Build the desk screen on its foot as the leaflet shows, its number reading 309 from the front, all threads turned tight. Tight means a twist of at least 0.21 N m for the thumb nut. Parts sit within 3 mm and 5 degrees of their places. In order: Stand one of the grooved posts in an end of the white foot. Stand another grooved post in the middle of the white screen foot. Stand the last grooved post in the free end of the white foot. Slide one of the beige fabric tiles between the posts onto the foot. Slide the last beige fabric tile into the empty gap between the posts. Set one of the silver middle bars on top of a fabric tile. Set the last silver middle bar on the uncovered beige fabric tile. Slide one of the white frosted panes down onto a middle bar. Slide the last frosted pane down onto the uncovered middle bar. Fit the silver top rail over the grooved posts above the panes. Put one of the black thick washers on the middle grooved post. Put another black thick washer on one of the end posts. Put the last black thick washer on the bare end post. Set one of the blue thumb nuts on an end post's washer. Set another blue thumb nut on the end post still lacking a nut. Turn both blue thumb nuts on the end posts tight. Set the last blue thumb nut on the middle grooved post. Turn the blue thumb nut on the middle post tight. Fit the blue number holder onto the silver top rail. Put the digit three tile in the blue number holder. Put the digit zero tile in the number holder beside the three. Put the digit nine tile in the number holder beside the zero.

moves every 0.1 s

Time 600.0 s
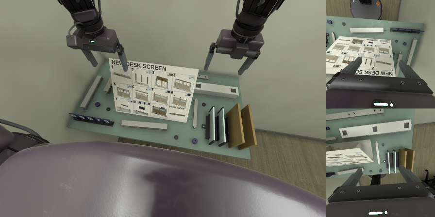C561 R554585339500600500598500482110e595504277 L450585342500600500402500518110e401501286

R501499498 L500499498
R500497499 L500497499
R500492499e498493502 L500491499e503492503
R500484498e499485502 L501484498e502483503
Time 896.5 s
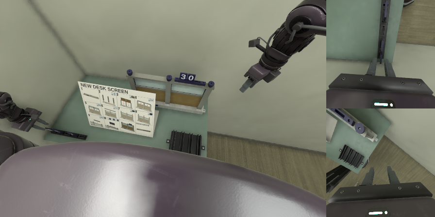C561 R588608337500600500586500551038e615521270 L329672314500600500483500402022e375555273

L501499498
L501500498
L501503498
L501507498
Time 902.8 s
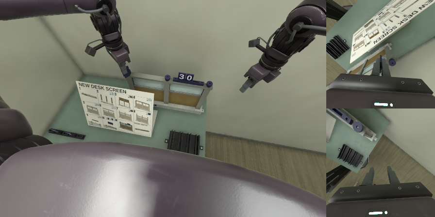C561 R588607336501600500586499551038e616520269 L455609359501600500437501577005e405523307

B500457500
B500450500
B500448500
B500450500
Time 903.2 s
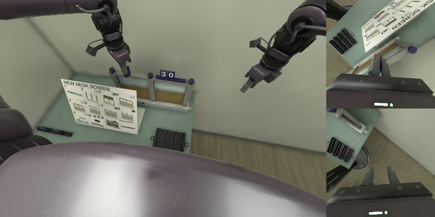C561 R587608337500600500586500551038e610521270 L454608359499600500437500578005e400523308

B500456500
B500465500
B500477500
hold
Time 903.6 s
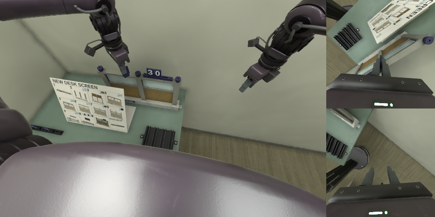C561 R586608337500600500586500551038e611520270 L453608360499600500437500577005e401523307

hold
hold
hold
hold
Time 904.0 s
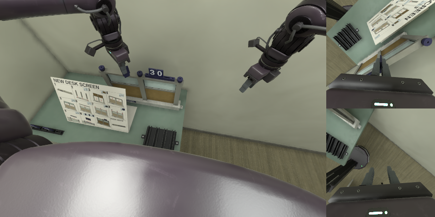C561 R587607337501600500586500551038e616520269 L454609359500600500437500577005e405523307

hold
hold
hold
hold
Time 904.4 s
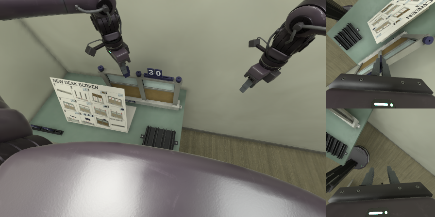C561 R587608337500600500586500551038e614521270 L454608359500600500437500578005e403523307

hold
L500499499500504500500
L503499498500509500500
L506498498500517501500
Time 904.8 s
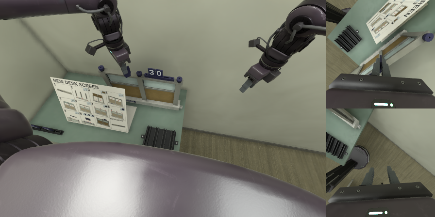C561 R587608337500600500586500551038e615520269 L455609359500600500445500583005e405522307

L509498498500525501500
L511498498500532501500
L512498498500536501500e515491505
L512497498500537502500e517489505
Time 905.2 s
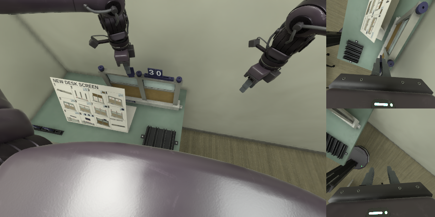C561 R587608337500600500586500551038e614520269 L460608359497600500492500600005e408520309

L512497498500537502500e517491505
L513498498499537501500e517493505
L515498498499538501500e519493506
L517498498499537502500e522492506
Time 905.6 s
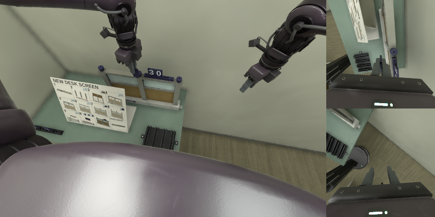C561 R587608337500600500586500551038e614520269 L466607359495600501547501588005e415516310

L519498498499537502500e524493507
L523498498498537501500e526493507
L525499498498537501500
L524499498498537502500
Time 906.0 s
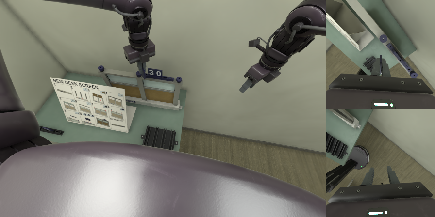C561 R587608337500600500586500551038e614521270 L476607359493600501587505549005e425512312

L524499497498538502500
L524499497498538502500
L524499498497537501500
L524499498497537501500e528501504
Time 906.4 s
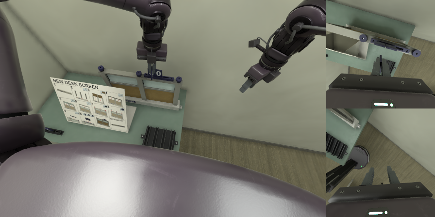C561 R587608337500600500586500551038e614521270 L487607359491600502599509493005e436510314

L523499498497537502500e529501503
L521499499497537502500e530500501
L519500501496537502500e525504502
L516501503496537502500e524506502
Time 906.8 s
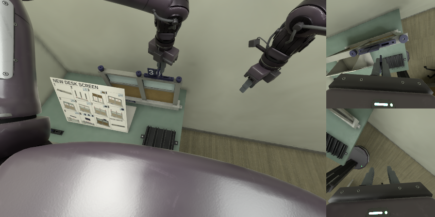C561 R587608337500600500586500551038e614520270 L497607359488599502579510440005e447509314

L512502505496537502500e522506502
L509502506496537502500e520507502
L509502507496537502500e519508502
L509502507495537502500e520509501
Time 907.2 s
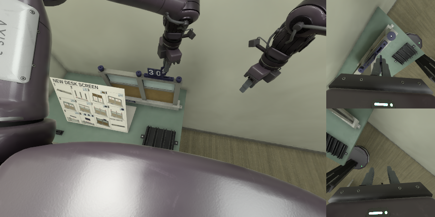C561 R587608337500600500586500551038e614520269 L502608363486599502534507406005e455511315

L509503506495537502500e520509501
L508504505496533502500e518509501
L506504504497527501500e517508501
L503504503498518501500e512508501
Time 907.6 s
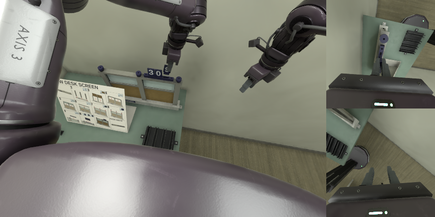C561 R587608337500600500586500551038e614520269 L506610365485599503489501401005e461514315

L500503501499510501500e509508502
L499501499499505500500
hold
L498499499
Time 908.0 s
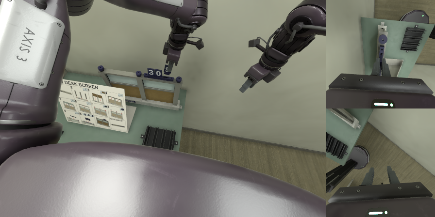C561 R587608337500600500586500551038e614520269 L506611366485599503482500402005e463515315

hold
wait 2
L497500499
hold
L497500498
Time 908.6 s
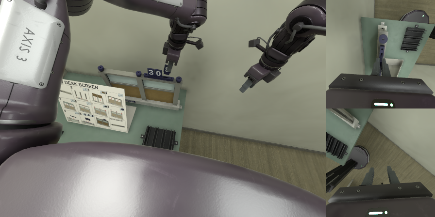C561 R587608337500600500586500551038e614520269 L506611366485599503482500402005e463515315

hold
hold
hold
L498502498
L497505498
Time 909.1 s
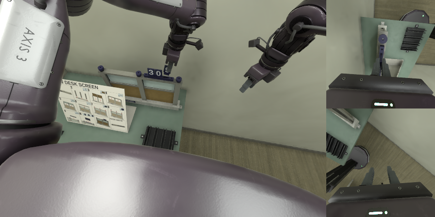C561 R587608337500600500586500551038e614520269 L506612366485599503482500402005e462515316

L496506498
L496506498500501500500
L497506498
L498506498
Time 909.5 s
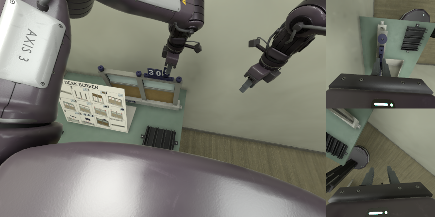C561 R587608337500600500586500551038e614520269 L505614365484599503481500402005e462517316

L499505498
Le502508503
L500501499500500499500
L500501499500500498500e499508504
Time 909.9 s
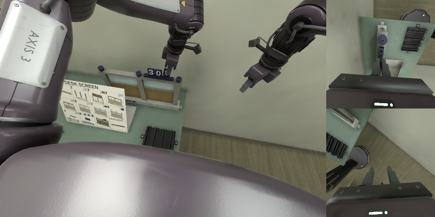C561 R587608337500600500586500551038e614520269 L505616366485599503482500402005e461518317

L499501498499500496500e492507505
L498501498499500493500
L497502499498500490500
L496504499498500489500
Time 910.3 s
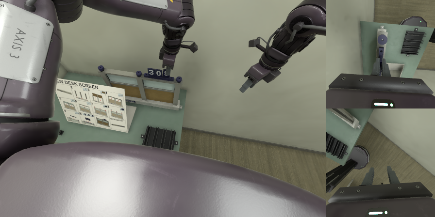C561 R587608337500600500586500551038e614520269 L505617366496600501482500402005e454520319

L497505499499500493500
L498506498
hold
hold
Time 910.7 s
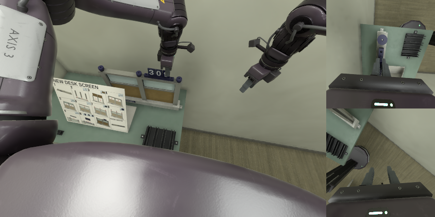C561 R587608337500600500586500551038e614520269 L504618366500600501482501402005e449521320

hold
hold
L499501499499500500517
hold
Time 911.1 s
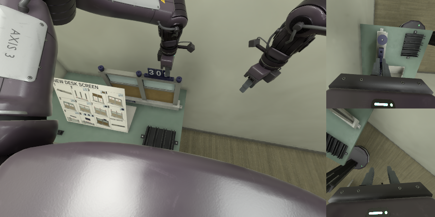C561 R587608337500600500586500551038e614520270 L504618366500600500482500402005e449521320

hold
L498501499
hold
hold
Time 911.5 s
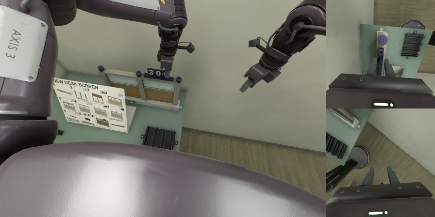C561 R587608337500600500586500551038e614520269 L504619366500600500482500402022e449521320

L498498498
L498494498
L499488499
L499478499
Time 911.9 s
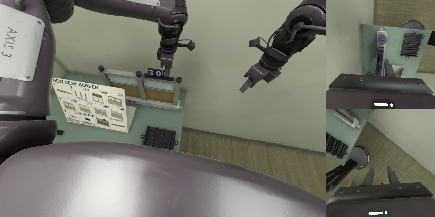C561 R587608337500600500586500551038e614520269 L504615366500600500482500402022e449520320

L499470499500500500540
L498466498500500500540
L498468498500500500540
L498476499500500500540
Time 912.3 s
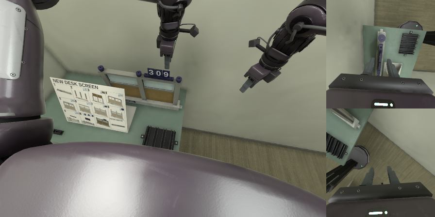C561 R587608337500600500586500551038e614520269 L504601366500600500482500402043e448513317

L498485499500500500540
L499493499500500500540
L499498499500500500540
L498500499500500500540
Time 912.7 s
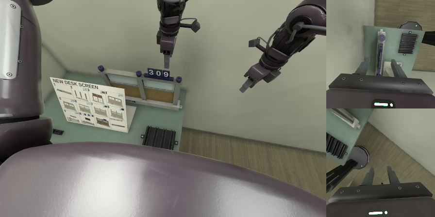C561 R587608337500600500586500551038e614520269 L504599366500600500482500402062e449511315

L498500498500500500540
L498499498500500500540
L498499498500500500540
L498499498500500500540
L498500499500500500540
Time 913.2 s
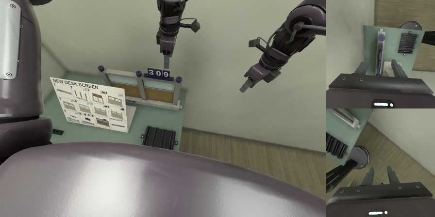C561 R587608337500600500586500551038e614520269 L504599366500600500482500402071e449511315

L498500499500500500538
hold
hold
hold
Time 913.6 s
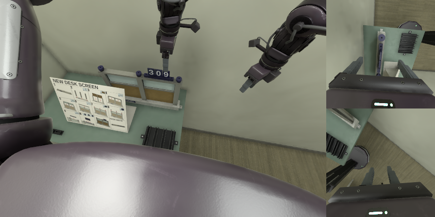C561 R587608337500600500586500551038e614520269 L504599366500600500482500402109e449511315

hold
hold
hold
hold
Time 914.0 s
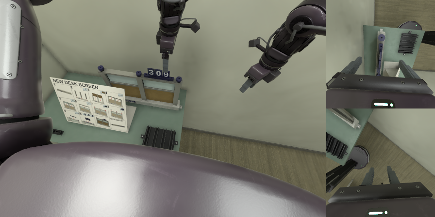C561 R587608337500600500586500551038e614520269 L504599366500600500482500402109e449511315

hold
hold
hold
hold
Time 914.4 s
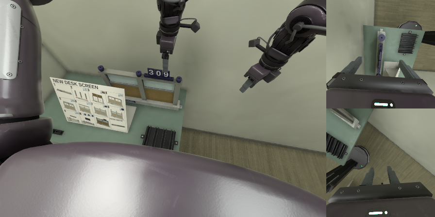C561 R587608337500600500586500551038e614520269 L504599366500600500482500402109e449511315

done
